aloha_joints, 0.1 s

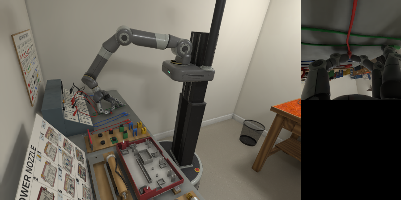R joints 3 76 -12 72 4 84 91, 548 -16 18, -48 35 -80, -75 -63 18, 3, tips 0 -17 161, 30 96 176, 0 9 162, -30 95 176. Torso joints 920. Base. Camera 566 1035 609, -26 -87 -43, -96 26 6
[0.054, 1.324, -0.201, 1.249, 0.074, 1.465, 1.589, 0.02, 0.000, -0.017, 0.161, 0.030, 0.096, 0.176, 0.000, 0.009, 0.162, -0.030, 0.095, 0.176, 0.920, 0.000, 0.000, 0.000]

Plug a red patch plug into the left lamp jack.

[0.065, 1.322, -0.194, 1.259, 0.086, 1.449, 1.576, 0.00, 0.000, -0.009, 0.154, 0.030, 0.102, 0.173, 0.000, -0.001, 0.154, -0.030, 0.101, 0.173, 0.919, 0.000, 0.000, 0.000]
